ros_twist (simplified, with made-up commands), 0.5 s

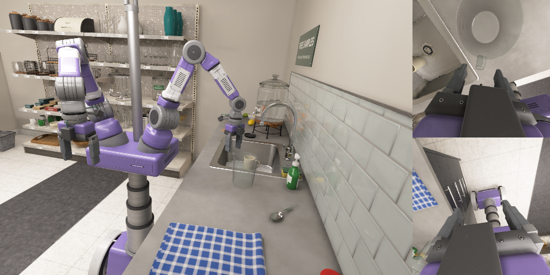R 426 51 252, 0 0 -100, 0 -100 0, 94. L -61 501 165, 0 0 -100, 80 -60 0, 64. Camera 990 581 584, -92 -19 -34, -22 97 5

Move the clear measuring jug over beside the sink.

right_twist: {linear: {x: 0.000, y: 0.000, z: 0.000}, angular: {x: 0.00, y: 0.00, z: 0.00}}
right_gripper: {position: 0.094}
left_twist: {linear: {x: 0.001, y: -0.001, z: -0.133}, angular: {x: 0.00, y: 0.00, z: 0.00}}
left_gripper: {position: 0.064}
